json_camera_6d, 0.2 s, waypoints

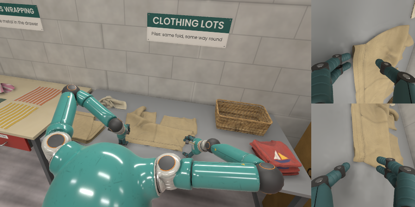R 179 259 1083, -42 23 88, 23 -91 35, 59, tips 0 -39 145, 12 38 146, -12 38 146. L -180 206 1141, 10 41 91, 24 -90 37, 55, tips 0 37 145, 12 -36 147, -12 -35 146. Base. Camera 828, 4 -85 -52
{"right": {"position": [0.179, 0.259, 1.083], "rotation": [-0.879, -0.346, -0.327, 0.227, -0.909, 0.350], "gripper": 0.059, "thumb": [0.000, -0.039, 0.145], "index": [0.012, 0.038, 0.146], "middle": [-0.012, 0.038, 0.146]}, "left": {"position": [-0.180, 0.206, 1.141], "rotation": [-0.966, -0.178, 0.187, 0.238, -0.896, 0.375], "gripper": 0.055, "thumb": [0.000, 0.037, 0.145], "index": [0.012, -0.036, 0.147], "middle": [-0.012, -0.035, 0.146]}, "base": [0.000, 0.000, 0.000]}

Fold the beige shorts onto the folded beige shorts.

{"right": {"position": [0.190, 0.253, 1.068], "rotation": [-0.863, -0.444, -0.240, 0.307, -0.839, 0.450], "gripper": 0.060, "thumb": [0.000, -0.039, 0.145], "index": [0.012, 0.038, 0.146], "middle": [-0.012, 0.038, 0.146]}, "left": {"position": [-0.178, 0.198, 1.130], "rotation": [-0.943, -0.238, 0.231, 0.319, -0.843, 0.432], "gripper": 0.055, "thumb": [0.000, 0.037, 0.145], "index": [0.012, -0.035, 0.147], "middle": [-0.012, -0.035, 0.146]}, "base": [0.000, 0.000, 0.000]}
